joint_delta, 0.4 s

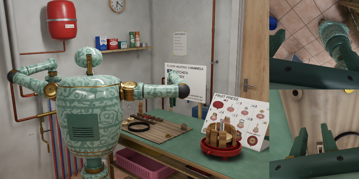R joints 112 94 -99 109 -130 121 97, 339 -508 193, -1 0 -100, -84 55 0, 28. L joints 155 73 -132 117 153 -122 81, 361 376 295, 0 0 -100, 0 -100 0, 110. Torso joints 385. Base. Camera -1484 -454 714, 97 12 -21, 11 -99 -3

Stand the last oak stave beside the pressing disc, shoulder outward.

R452321499402566410679500 L500500500499500500500500 B500500500
